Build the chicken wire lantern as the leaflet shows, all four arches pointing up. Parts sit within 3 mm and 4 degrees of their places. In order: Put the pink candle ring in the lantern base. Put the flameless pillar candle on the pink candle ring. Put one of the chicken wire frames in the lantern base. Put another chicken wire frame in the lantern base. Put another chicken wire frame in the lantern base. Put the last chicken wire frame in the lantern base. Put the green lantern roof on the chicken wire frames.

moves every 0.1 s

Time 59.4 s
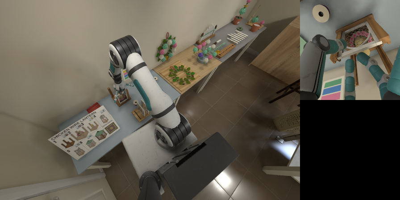C560 R438710395499600501420499560028t500478647i613463629m512517647r487518647l390464632e479567344

R523498486500481500500
R523499485500481499500
R522499485500481499500l498499498
R521498485500481500500
R522498485499481500500l496499497
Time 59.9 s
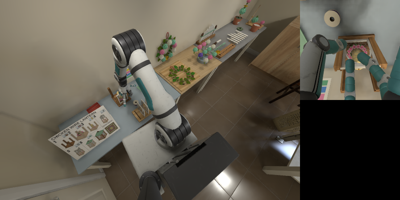C560 R450709387499600501404499528028t500478647i613463629m513518647r487518647l390464632e483561342

R523498485500481500500l497499497
R523498485500481500500
R522498485500481500500l499500499
R522499485500481499500
R522499486500481499500
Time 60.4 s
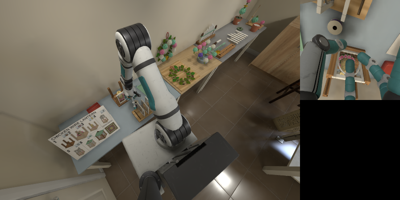C560 R461709379499600501400500493028t500478647i613463629m513518647r487518647l387464629e488556340

R522498485500481500500
R522498485500481500500
R522498485500481500500
R522499485500481500500
R522499485500481500500
